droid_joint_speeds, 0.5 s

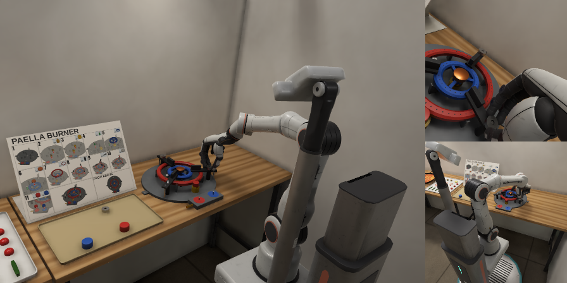R joints 12 -13 123 13 39 -45, 553 -30 84, 4 1 -100, 99 14 5, 16, tips 20 48 176, 34 87 177, 9 83 177, -14 57 91, -30 56 82. Torso joints 301. Base. Camera -480 796 760, 72 -57 -39, -58 -81 12

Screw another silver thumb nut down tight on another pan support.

[-0.21, -0.06, 0.05, -0.84, -0.12, 1.33, 1.00, 0.004, 0.012, -0.008, -0.002, -0.006, -0.003, 0.000, -0.004, -0.002, 0.000, 0.002, -0.014, -0.001, 0.003, -0.010, 0.000, 0.000, 0.000, -0.002]
